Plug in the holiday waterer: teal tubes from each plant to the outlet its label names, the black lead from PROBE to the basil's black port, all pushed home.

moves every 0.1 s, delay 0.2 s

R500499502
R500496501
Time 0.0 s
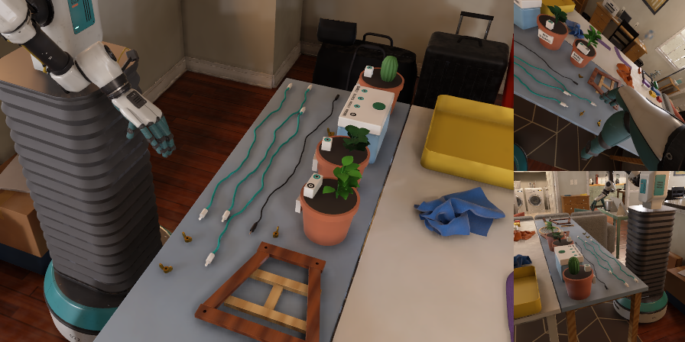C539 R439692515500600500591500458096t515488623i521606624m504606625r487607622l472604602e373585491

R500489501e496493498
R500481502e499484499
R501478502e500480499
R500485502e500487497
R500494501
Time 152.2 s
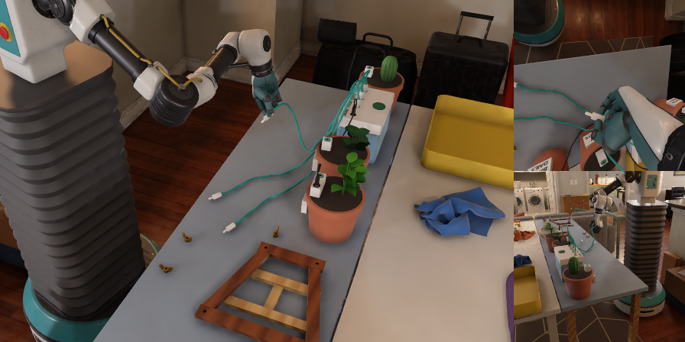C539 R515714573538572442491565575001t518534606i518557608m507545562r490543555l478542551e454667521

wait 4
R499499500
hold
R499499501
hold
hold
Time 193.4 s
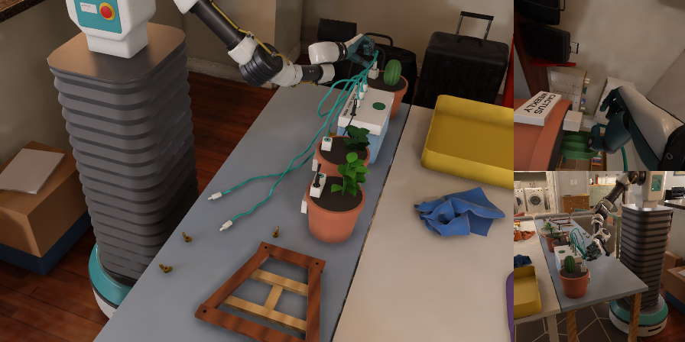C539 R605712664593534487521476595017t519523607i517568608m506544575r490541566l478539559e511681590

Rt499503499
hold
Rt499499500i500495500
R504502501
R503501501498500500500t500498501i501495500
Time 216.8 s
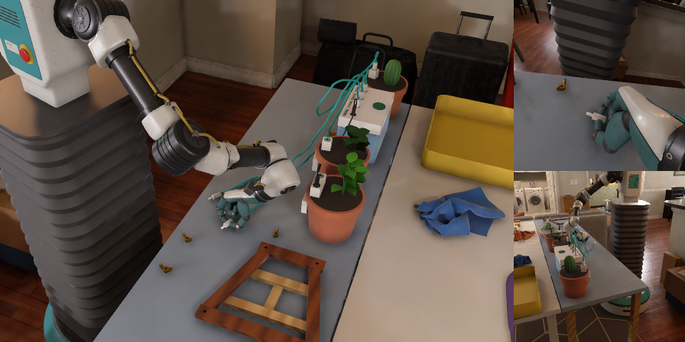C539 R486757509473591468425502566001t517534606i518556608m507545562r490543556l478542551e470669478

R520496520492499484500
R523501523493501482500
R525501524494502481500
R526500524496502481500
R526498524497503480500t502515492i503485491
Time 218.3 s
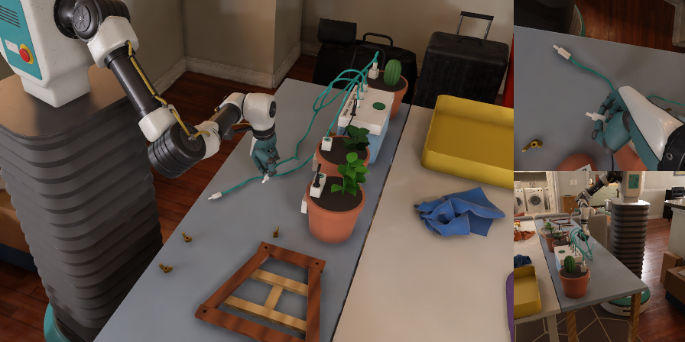C539 R516738539545577455475560576001t517534606i518556608m507545562r490543556l478542551e464674479

R513491507510503483500t503515492i503485491
R515491505510503483500
R519489505510503483500t503514493i503486492
R523486506511502483500t503515492i503485491
R528482508511502484500
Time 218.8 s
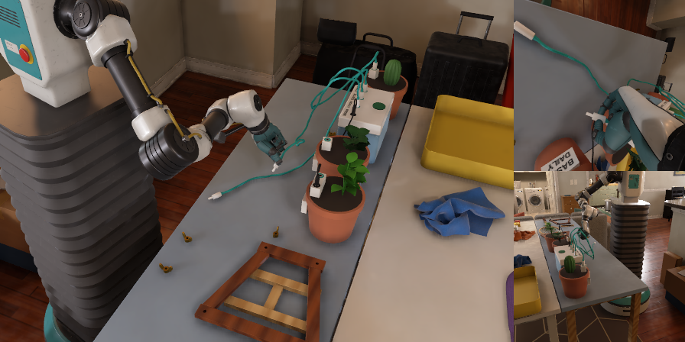C539 R522732544562568463496551586001t517534606i518556608m507545562r490543556l478542551e462671474

R532479511512503485500t503514492i503486491
R534475514512504485500
R535473516512504485500t503515491i503485490
R535470518513503485500t503518489i504483488
R534470517513503485500t504521487i505480486
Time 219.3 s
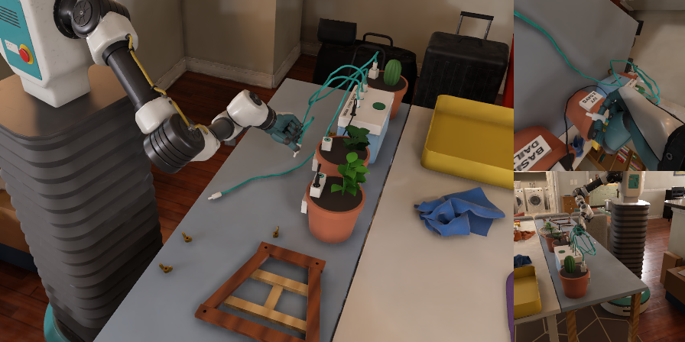C539 R538718548580554472514528595001t517534606i519556608m507545562r490543556l478542551e468663472

R529474516512502487500t504523485i505478484
R525480514510501489500t505526482i506476481
R519491512507501492500t505528479i507474478
R514500509505501495500
R508503506
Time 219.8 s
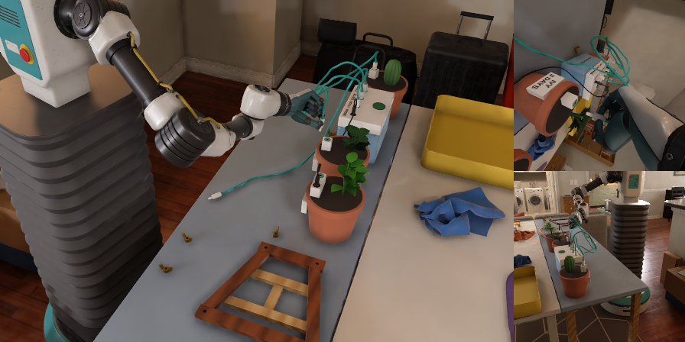C539 R553702555589540479521504598001t517535606i519556608m507545562r490543556l478542551e471665476

R505503504t504526482i506475480
R503504503500500499500t504522485i506478483m500501499r500501499l500501499
R503504502t503518489i504481487m500501498r500501498l500501498
Rt503514492i504485490
Rt502513493i503486492m500499500
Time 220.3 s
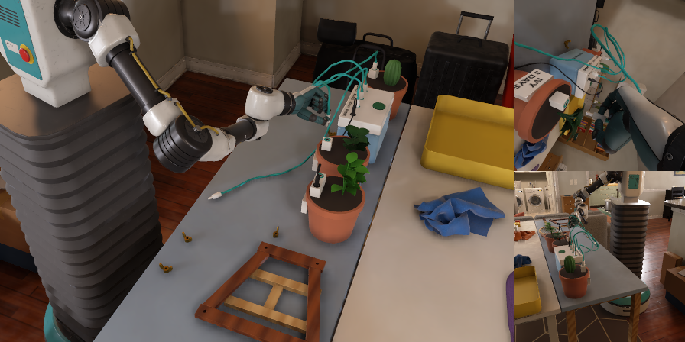C539 R555702557591537480522500598001t517535606i518557608m507546562r490544555l478542550e469669478

Ri503486491r500500501l500499501
Rt502515492i503485491m500500501
hold
hold
hold
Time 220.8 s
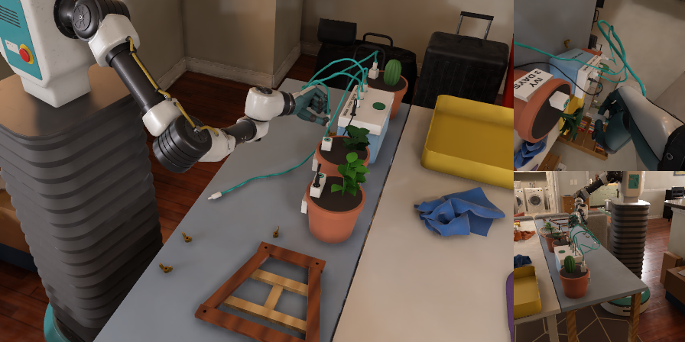C539 R555702556591537480522500598001t517534606i519556608m507545561r490544555l477542550e469669477

hold
R506510503502500501500
R508518504503500502500
R508523503504500502500
R507523503503500501500
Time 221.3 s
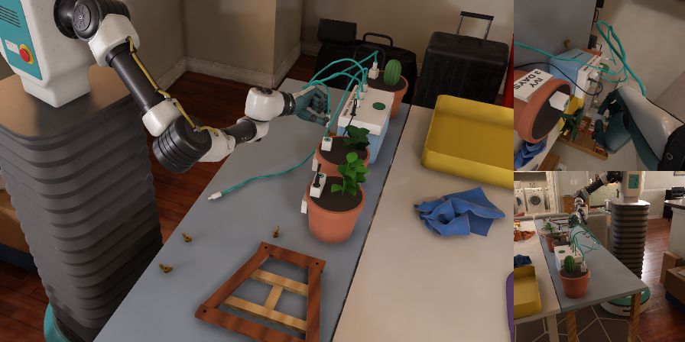C539 R555703557591537480522499598002t516534606i519556608m507546562r490544555l477542550e468670478

R505520502
R503515502
R503509501
R503505501
hold
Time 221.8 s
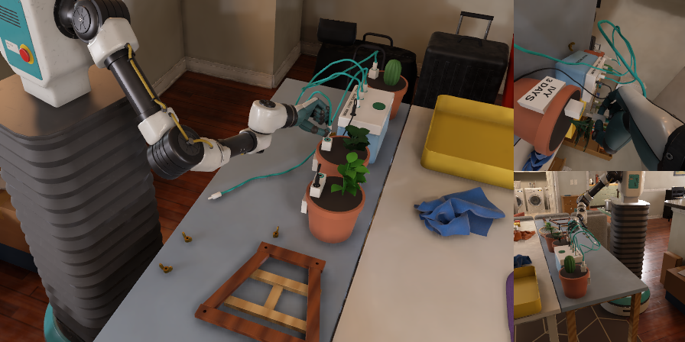C539 R557712557590540482522495597002t516534606i519556608m507546562r490544555l477542550e464679483

hold
hold
hold
R503503502
hold
hold
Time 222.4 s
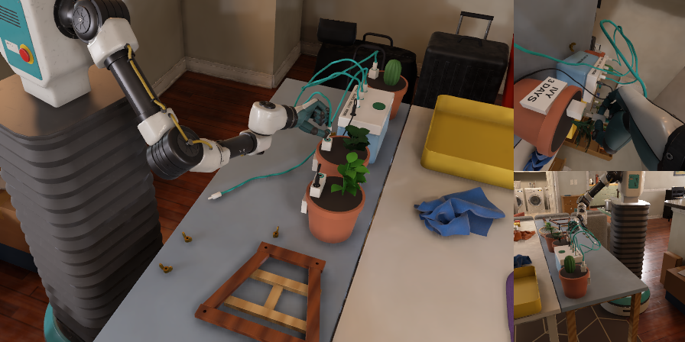C539 R557712557590540482522495597002t516534606i519556608m507546562r490544555l477542550e463679483

hold
R503504501
R502505502
R502505502
R503505502
R503506501
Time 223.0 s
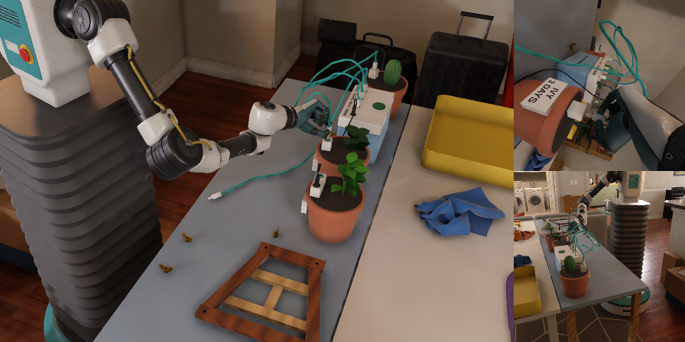C539 R556713558590540482522495597002t516534606i519556608m507546562r490544555l477542550e463680484

R503506501
R503507501502500500500
R503507500503500500500
R503507500503500500500
R503507499503500500500t504518490i503482489m500499501
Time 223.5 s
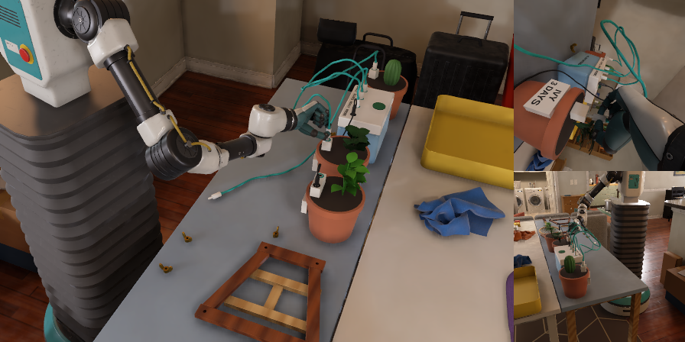C539 R557715558590540483522493597002t516534606i519556608m507546562r490544555l477542550e463681485

R504507500t505521487i504480486
Rt505523485i504478484
R503506500t506526482i506476481
Rt507528480i507474479
Rt507529478i507473477
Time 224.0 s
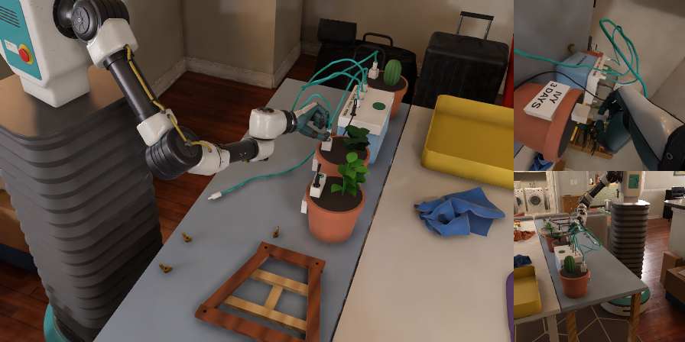C539 R557715558590540484521490597001t515535606i519556608m507545562r490544555l477542550e463680484

R503505500t507526481i506475480m500500501r500499501l501500501
R503503501t505515492i503486490m500499505r500498504
R502501501500501500500t503501499i500502498m500498508r500499506l502497505
R499498501501501498500t503494501i499508499m500500506r500498506l501497508
R497497501502500496500t502493502i498508500m500500506r500499504
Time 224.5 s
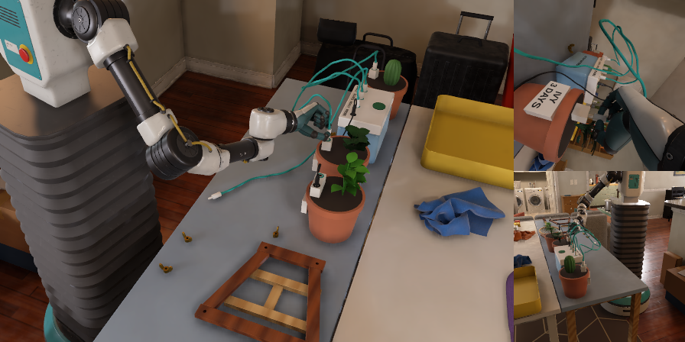C539 R557715558590540484522490597000t515535606i519557608m507544566r490542558l478542551e463680484

R496496501503500496500t502494500i499506500m500500505r500500503
R497496501503500496500t500498499i499502500r500500503
R497495502503500496500t500501499r500500504l500500501
R498497502503500497500i500499500r500499504
Rr500499502
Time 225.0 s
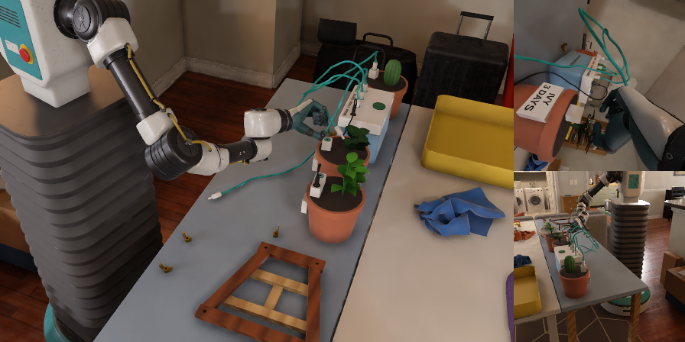C539 R554712558592535485521485596011t518528606i517566607m507543574r490541565l479539559e463678482

Rr500499500
Rr500500499
Rr500500499
R503503500r500500499
hold
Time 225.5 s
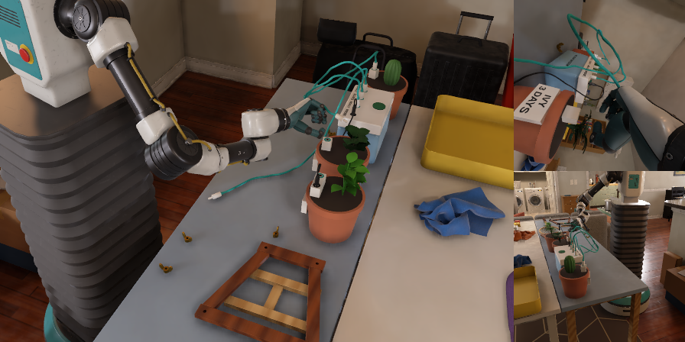C539 R553710558593534486521482596009t518530606i518565607m507543574r490540567l478539560e463677481

hold
hold
hold
hold
hold
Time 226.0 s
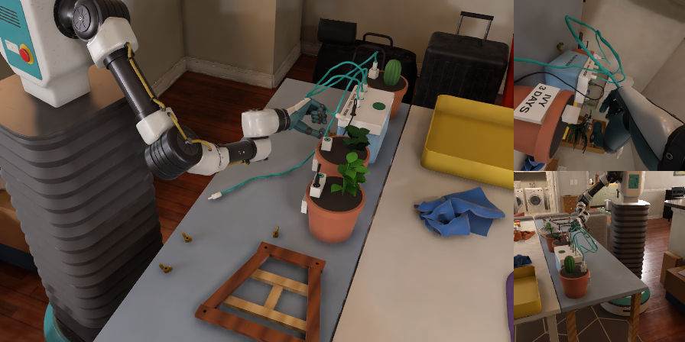C539 R553710558593534486521482596009t518530606i518565607m507543574r490540566l478539560e463677481

hold
hold
R501504502502501499500
R500504504505503499500
R497504507510504498500
R494504509513505498500
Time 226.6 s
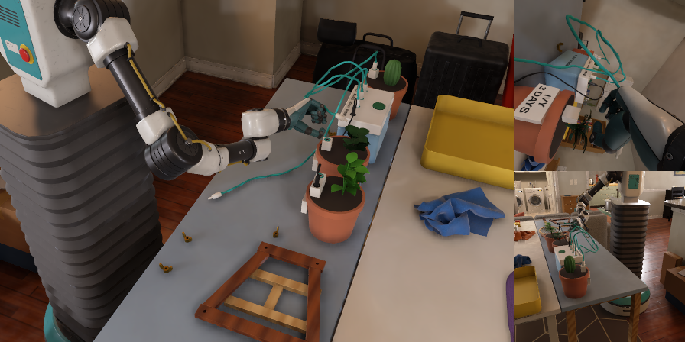C539 R553711559593534485522480596009t518530606i518565607m507543574r490540566l478539560e462679482

R489505510515506498500
R486505510515506498500
R482506508512505498500
R479506506509504498500
R477507502506503499500
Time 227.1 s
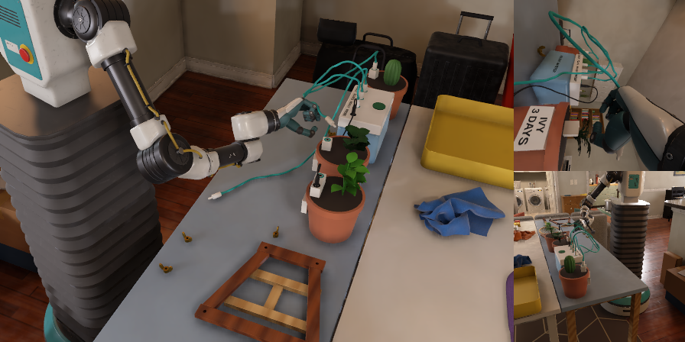C539 R547711563593534484530458586009t518530606i518565607m507543574r490540566l478539560e454687487

R477508498504502500500
R478508494502502501500
R480509491
R483508490500501501500
R487508491500501501500
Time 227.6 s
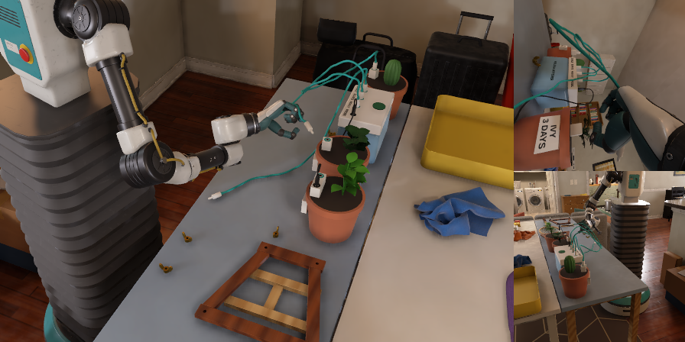C539 R534714562592535483534450580009t518530606i518565607m507543574r490540566l478539560e445690485

R491506493
R494506494
R497504497
hold
hold
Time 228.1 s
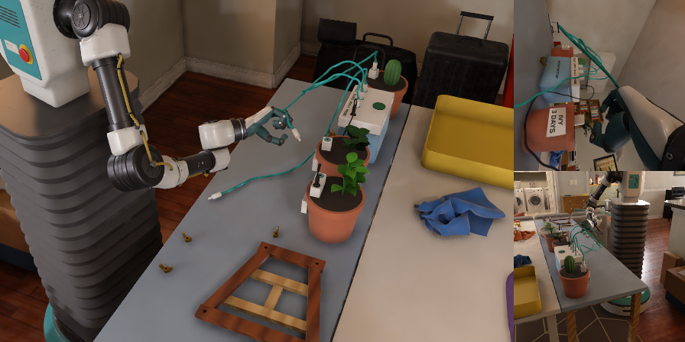C539 R528716558592536482535451580009t518530606i518565607m507543574r490540566l478539560e441688481

R502503501
hold
R501503500500501501500
R498504497501502501500
R493506493501503502500
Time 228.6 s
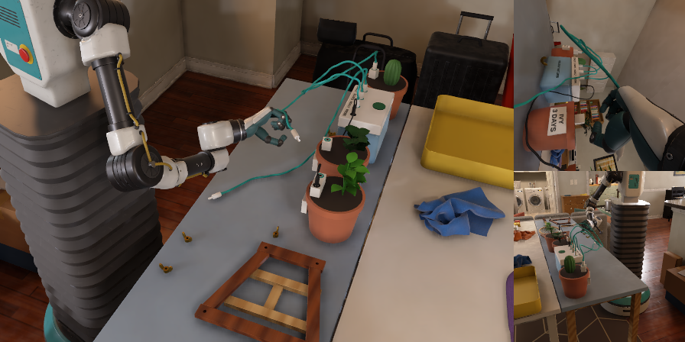C539 R527716558592536482535451580009t518530606i518565607m507543574r490540566l478539560e441688481

R487510486501505503500
R482512482501507504500
R480514480501508505500
R481516480501508506500
R482518481502509506500
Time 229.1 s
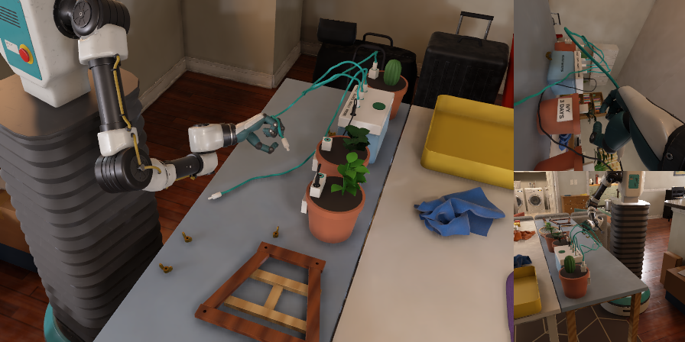C539 R519720550587541473546451574009t518530606i518565607m507543574r490540566l478539560e433688479

R482519482502509506500
R482520483503509507500
R483522484503509508500
R484523485504509508500
R485525486504509508500
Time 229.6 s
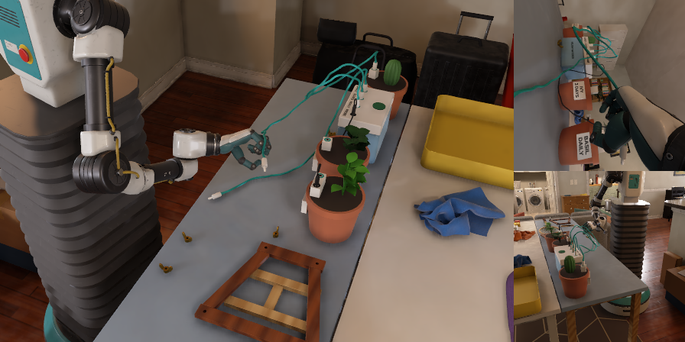C539 R509729540576553462563455563009t518530606i518565607m507543574r490540566l478539560e421689479

R486527488504508509500
R488527491505508509500
R490526494505507508500
R493523497505506506500
R496519499503504505500
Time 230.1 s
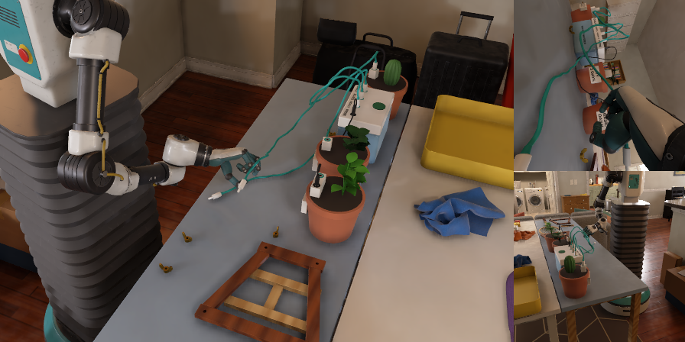C539 R501742534562566457577460549009t518530606i518565607m507543574r490540566l478539560e413691483

R498515499502503504500
R500509500
R501504500501500501500
hold
hold
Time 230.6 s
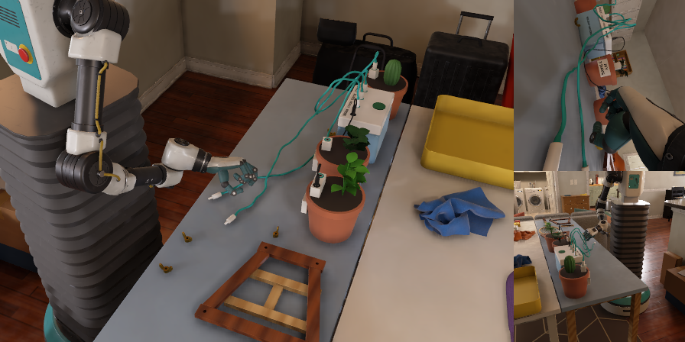C539 R499748534556571457581462545009t518530606i518565607m507543574r490540566l478539560e412692485

hold
hold
hold
R501502500
hold
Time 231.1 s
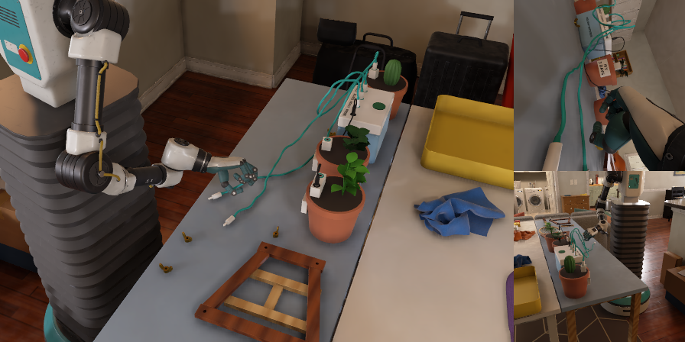C539 R499748533556571457581462545009t518530606i518565607m507543574r490540566l478539560e412692485

hold
hold
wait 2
R503495497498499503500t500496500i500503500
R504489495495497506500
R504490493492494510500
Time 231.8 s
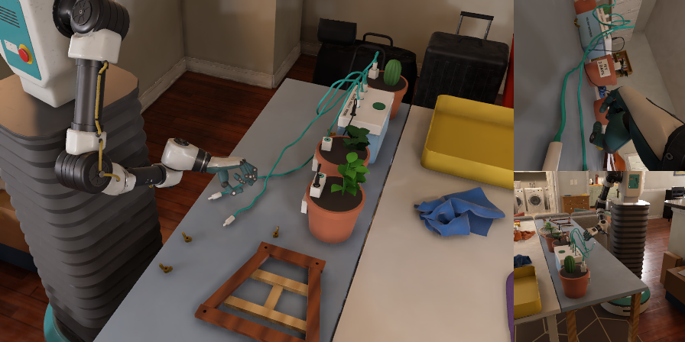C539 R499748533556571457581462545009t518530606i518565607m507543574r490540566l478539560e412692485

R503494494491491513500
R502498495491490514500
R502499497491489513500
R502501499491489513500
R502502501491489513500
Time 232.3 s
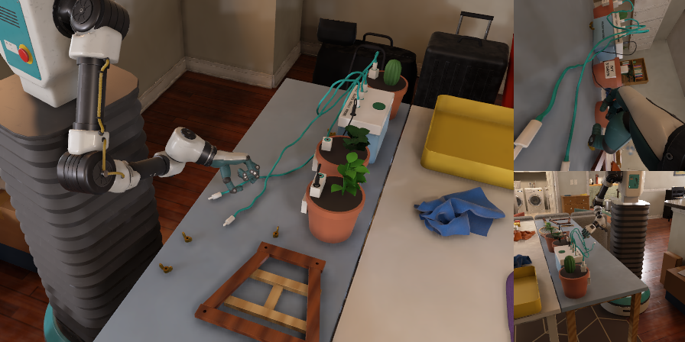C539 R499743530547575454579486559014t518526606i518568607m507543574r490540566l478539560e418686476

R502502503491489514500
R502501504491488514500
R502502505492488514500
R502502505492489514500
R502501505491489514500
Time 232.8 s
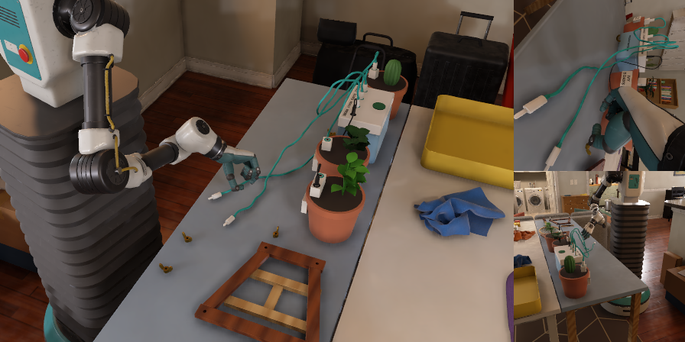C539 R499743531539577450565515574014t518526606i518568607m507543574r490540566l478539560e428683472

R502501505491489514500
R501502504491490514500
R501502503491490514500
R500502501491490515500
R501501500492489515500
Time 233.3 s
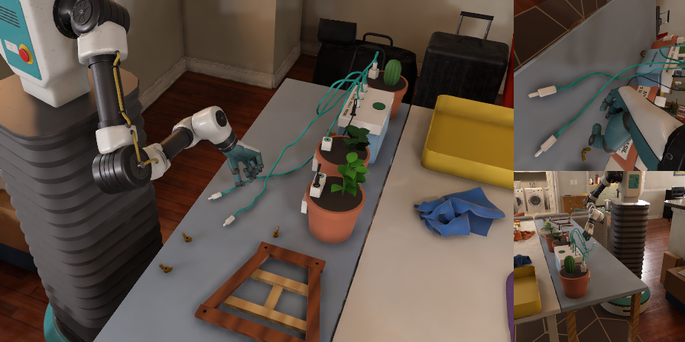C539 R499742533531578445546538580014t518526606i518568607m507543574r490540566l478539560e438683473

R500501499492489514500
R500502498492489514500
R500502497492490515500
R500501496493489515500
R500501495494489515500
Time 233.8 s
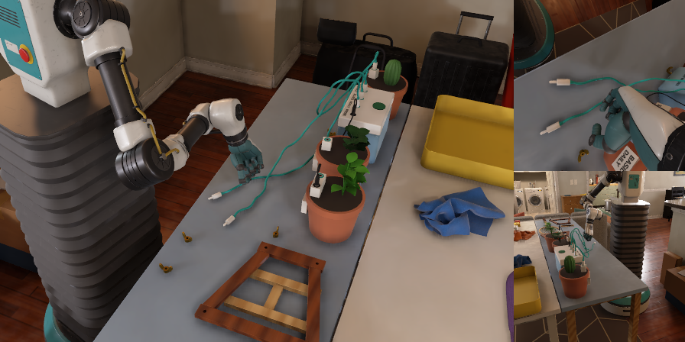C539 R498742532523576439518559579014t518526606i518568607m507543574r490540566l478539560e449681476

R500502494494489515500
R500502494495489515500
R500502494496489515500
R500503493497489516500
R500503493498489516500
